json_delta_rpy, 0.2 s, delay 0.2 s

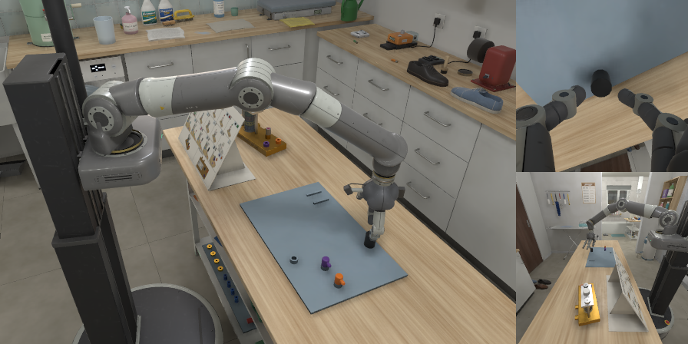R 767 -179 85, 1 3 -100, 27 96 3, 43, tips 0 -34 176, 30 125 157, 0 32 178, -30 124 158. Base. Camera 268 -1061 936, 14 81 -57, 99 -17 0

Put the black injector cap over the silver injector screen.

{"arm": {"position": {"x": -0.5, "y": -0.1, "z": -11.0}, "grip": 0.29}}
